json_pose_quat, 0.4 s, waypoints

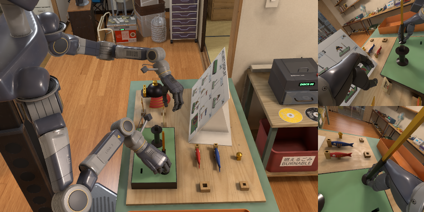R 436 -233 75, 21 14 -97, 66 -75 4, 2, tips 14 39 124, 25 63 126, 6 50 122, -10 43 56, -22 42 51. L 530 33 152, -12 -21 -97, -61 79 -10, 36, tips 15 -21 124, 24 -72 125, 6 -72 125, -10 -40 66, -21 -39 60. Base. Camera 310 -951 975, 13 77 -63, 98 -19 -3
{"right": {"position": [0.436, -0.233, 0.075], "rotation": [0.027, -0.928, -0.351, -0.124], "gripper": 0.002, "thumb": [0.014, 0.039, 0.124], "index": [0.025, 0.063, 0.126], "middle": [0.006, 0.050, 0.122], "ring": [-0.010, 0.043, 0.056], "little": [-0.022, 0.042, 0.051]}, "left": {"position": [0.530, 0.033, 0.152], "rotation": [0.091, 0.316, -0.941, 0.083], "gripper": 0.036, "thumb": [0.015, -0.021, 0.124], "index": [0.024, -0.072, 0.125], "middle": [0.006, -0.072, 0.125], "ring": [-0.010, -0.040, 0.066], "little": [-0.021, -0.039, 0.060]}, "base": [0.000, 0.000, 0.000]}

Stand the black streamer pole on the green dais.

{"right": {"position": [0.437, -0.235, 0.076], "rotation": [0.028, -0.929, -0.347, -0.123], "gripper": 0.012, "thumb": [0.015, 0.034, 0.124], "index": [0.024, 0.069, 0.126], "middle": [0.006, 0.056, 0.123], "ring": [-0.010, 0.042, 0.056], "little": [-0.021, 0.040, 0.052]}, "left": {"position": [0.531, 0.031, 0.152], "rotation": [0.091, 0.316, -0.941, 0.082], "thumb": [0.015, -0.021, 0.125], "ring": [-0.010, -0.040, 0.067]}}
